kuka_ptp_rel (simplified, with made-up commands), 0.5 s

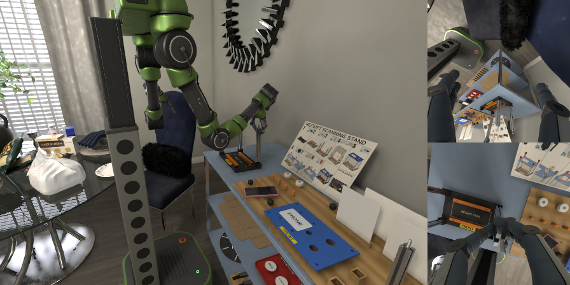R joints -4 19 106 47 -111 101, 571 -99 239, 20 7 -98, 22 -98 -3, 3, tips 0 -12 144, 12 0 144, -12 16 146. L joints 81 9 123 45 -109 159, 242 562 253, 16 -29 -94, 88 48 0, 126, tips 0 75 145, 12 -74 147, -12 -74 147. Torso joints 691. Base. Camera -157 -971 582, 43 84 -34, 89 -46 -2

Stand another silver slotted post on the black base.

R: PTP_REL {A1 -0.10, A2 -0.97, A3 -1.59, A4 -0.71, A5 1.79, A6 -1.92}
R: GRIP(0.0)
L: PTP_REL {A1 -0.04, A2 0.03, A3 -0.10, A4 -0.04, A5 0.05, A6 -0.01}
